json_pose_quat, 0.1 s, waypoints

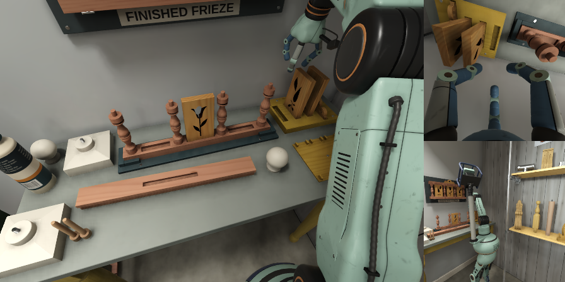R 573 -257 231, 18 -3 -98, 30 95 2, 50, tips 0 -33 147, 29 17 147, -28 17 147. Base. Head -17 49. Camera 44 187 560, 63 -19 -75, -29 -96 0
{"arm": {"position": [0.573, -0.257, 0.231], "rotation": [0.090, 0.151, 0.984, -0.003], "gripper": 0.050, "thumb": [0.000, -0.033, 0.147], "index": [0.029, 0.017, 0.147], "middle": [-0.028, 0.017, 0.147]}, "base": [0.000, 0.000, 0.000], "head": [-0.290, 0.853]}

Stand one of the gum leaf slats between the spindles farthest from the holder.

{"arm": {"position": [0.580, -0.311, 0.209], "rotation": [0.089, 0.043, 0.995, -0.001], "index": [0.029, 0.016, 0.147], "middle": [-0.029, 0.017, 0.147]}, "head": [-0.294, 0.840]}
